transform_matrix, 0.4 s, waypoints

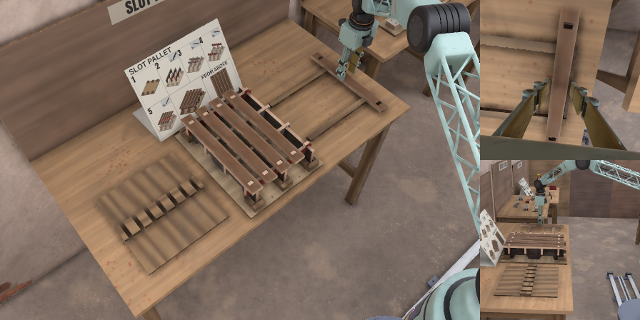R 921 -553 863, 0 0 -100, -3 -100 0, 54. Base. Camera 185 649 2171, 43 -37 -83, -64 -76 1
matrix: 1.000 -0.027 0.002 0.921 -0.027 -1.000 0.004 -0.553 0.002 -0.004 -1.000 0.863; gripper: 0.054
base: 0.000 0.000 0.000

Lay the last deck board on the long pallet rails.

matrix: 1.000 -0.027 0.003 0.921 -0.027 -1.000 0.003 -0.552 0.003 -0.003 -1.000 0.840
